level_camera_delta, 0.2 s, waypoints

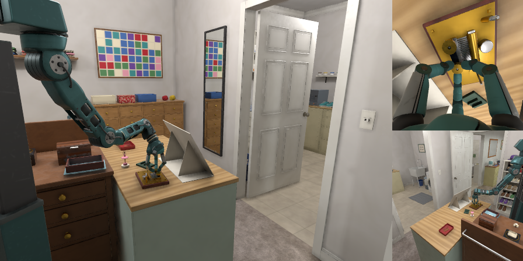R -213 486 1160, 0 100 0, -93 0 37, 19, tips 0 -17 151, 15 9 151, -16 9 152. Base. Camera 545, 0 23 97, 100 -1 0

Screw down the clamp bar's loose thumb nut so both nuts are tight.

R500499501500509500485t500509496i488493494m514492492 B500500500
